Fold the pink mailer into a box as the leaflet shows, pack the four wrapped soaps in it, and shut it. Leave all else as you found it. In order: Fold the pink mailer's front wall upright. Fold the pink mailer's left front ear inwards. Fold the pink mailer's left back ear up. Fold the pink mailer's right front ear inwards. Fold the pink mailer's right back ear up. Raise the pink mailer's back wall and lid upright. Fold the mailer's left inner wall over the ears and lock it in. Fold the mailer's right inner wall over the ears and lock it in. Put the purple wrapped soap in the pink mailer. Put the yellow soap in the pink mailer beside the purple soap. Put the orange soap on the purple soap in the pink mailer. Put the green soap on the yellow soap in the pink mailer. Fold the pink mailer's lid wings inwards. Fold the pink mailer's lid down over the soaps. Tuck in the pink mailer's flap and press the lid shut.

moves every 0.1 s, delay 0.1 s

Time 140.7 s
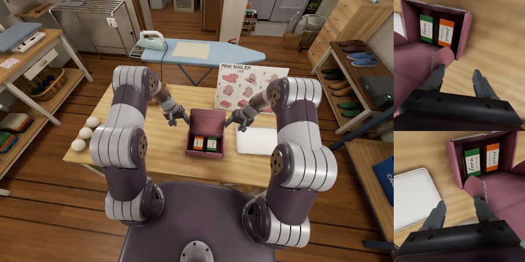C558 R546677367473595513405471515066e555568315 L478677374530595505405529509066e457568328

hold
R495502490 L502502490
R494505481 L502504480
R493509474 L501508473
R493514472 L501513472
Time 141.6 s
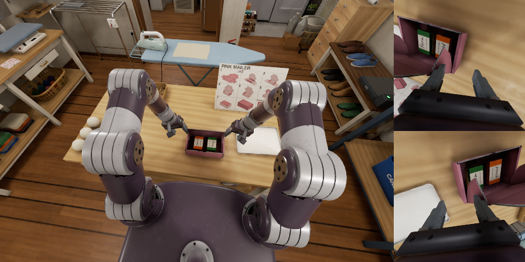C557 R545683354472595514406470515066e555568313 L477682362531595506405530509065e456568325

R494529488 L503529486
R494525491 L503525489
R495507497 L504507496
R496489502 L504489501
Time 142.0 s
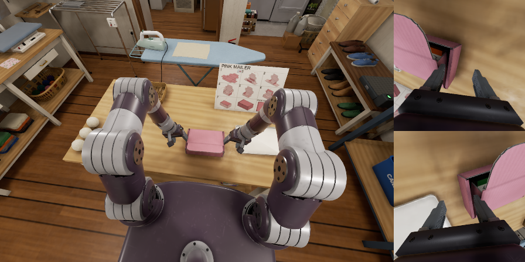C558 R544693348473595513405471515066e555575312 L476693356530595505405530509065e456575324

R497479507 L505479506
R497478509 L505478508
R497481510 L505481510
R498485510 L504486509
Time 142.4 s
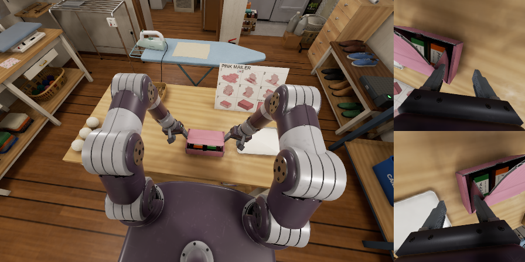C558 R544687351474596513405472515066e555570311 L476687358529595505405529509065e456570323

R499491507 L503492506
R499496503 L501496502
R501497500 L499498500
R503498499 L497499499
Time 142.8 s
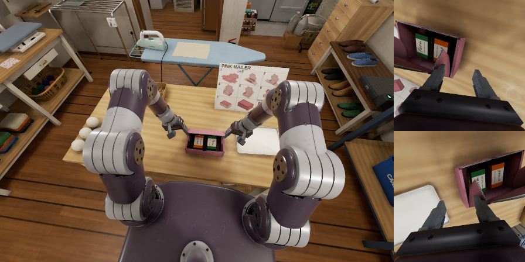C558 R544684354473596512405472515066e555568311 L477683361529595505405529509066e456568324

R506498498 L494499499
R508496497500500500483 L492498501500501499509
R506480497498501498500 L494492510497502496500
R501463496496503495469 L499486518495503492506
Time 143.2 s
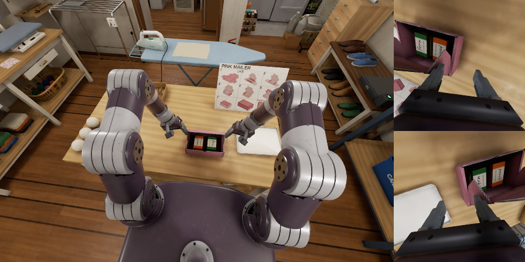C558 R546683353473595512405471515067e556567311 L475683362530595504405530509070e455568324

R491455492496502493500 L511488518494504491500
R480455486495500492483 L523493512495503493500
R470459482495498492500 L535499505498501495500
R463464479496496492487 L542505500500500496504
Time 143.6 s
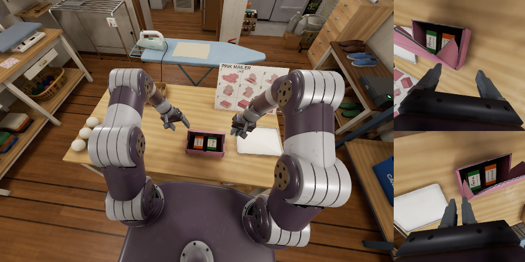C558 R545668351480598508404479518016e550554303 L477679368540592495409540511081e454571329

R458471480497496493500 L539510497500500497500
R453478483497496494500 L531515497500500497500
R448492491 L517520498
R445504498499499499500 L505523499
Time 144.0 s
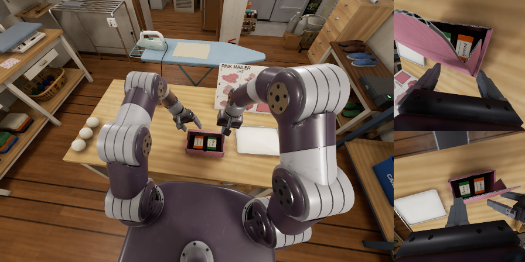C558 R525653344492600502401492514000e539546294 L494682369544589493411545511085e462576331

R449509501 L500521500
R459509500 L499517499
R476505499 L500510497
hold
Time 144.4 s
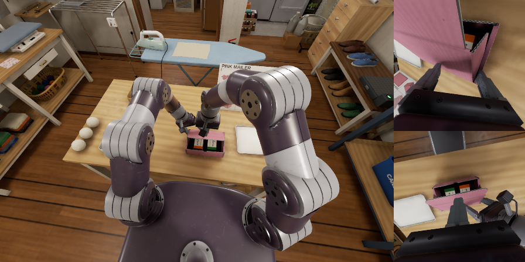C558 R505656344494600501401494513000e528550297 L496690369545589494412546511084e463582333

hold
R499500501
R499502499
R499514495500499500500
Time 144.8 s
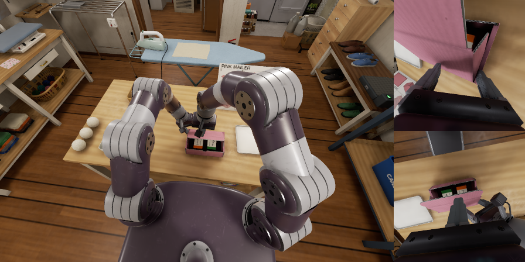C558 R503657344494600501401493513000e527550298 L496690370544589494411545511084e463582334

R498528490
R497537482499499501500
R497539477
R497542478
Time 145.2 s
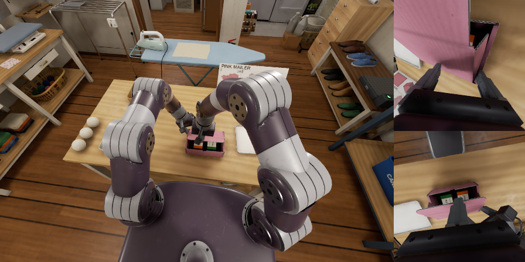C558 R502667340493600500401493512000e524554301 L496690370544590495411544511084e463582334

R498543482
R498543486
R499542490
R499539495
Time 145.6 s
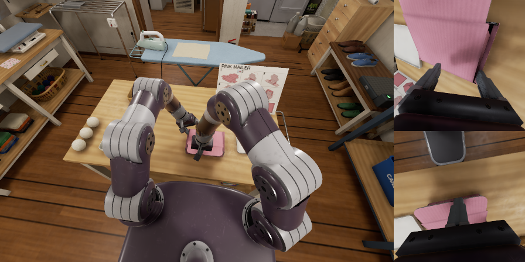C558 R501683332493600500401493512000e519564306 L496690370544590495411544511084e463582334

R500535499
R500531502
R500528503
R500528504
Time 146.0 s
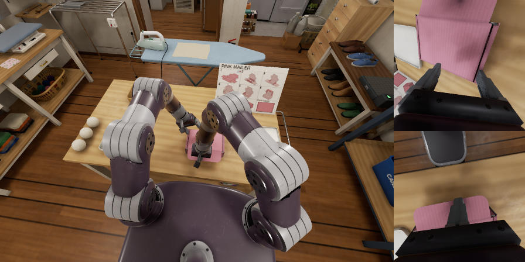C558 R501700330493600501401493512000e516576310 L496690370544590495411544511084e463582334

R500525507
R501514512
R501501517
R500483516502500503500
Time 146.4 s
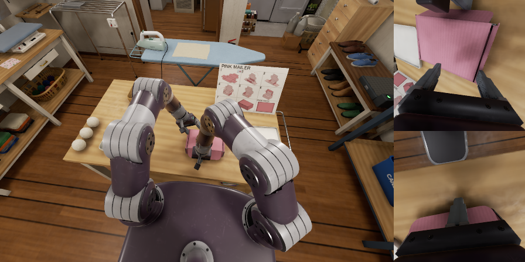C558 R502710332493600499401493512000e515585314 L496690370544590495411544511084e463582335

R499470510502500506500
R500461508502500510500
R502461509502500511500 L500508497
R504472516501500512500
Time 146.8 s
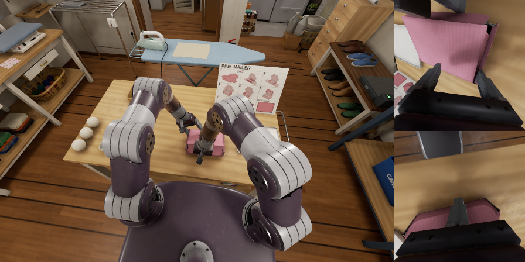C558 R502700336485599501402485511000e521578311 L496690370544590495411544511084e463582334

R505486523501500512500
R504494524501500510500
R504496521501500508500
R502498513
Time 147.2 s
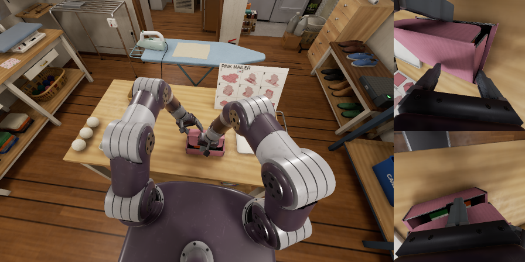C558 R504692343470595503405469511000e531576309 L496690370544590495411544511084e463582334

R501498507
hold
hold
R500499501 L501510497500499503500
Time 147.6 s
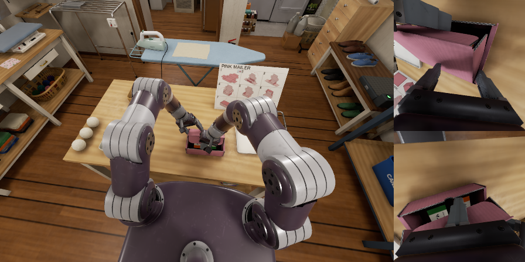C558 R504692346466594503407466511000e533578310 L496690370544589495411545511085e463582334

R501499500501499500500 L502512497500498508500
R501500498 L502513496500498510500
R501501497 L502514496500500511500
R500501497 L502514495500501511500
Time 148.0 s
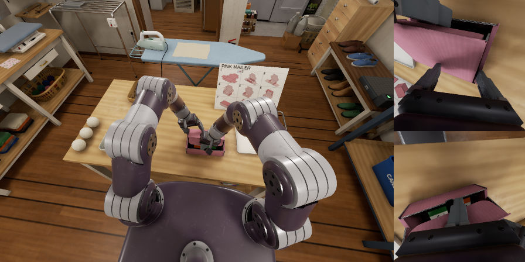C558 R505693344466594503406466510000e533578309 L497691370534594497406534509085e467580334

R500501495 L502514496500501510500
R503500490 L501513495500500508500
R508497485 L501512496500500507500
R517492481500500498500 L501512495499500506500
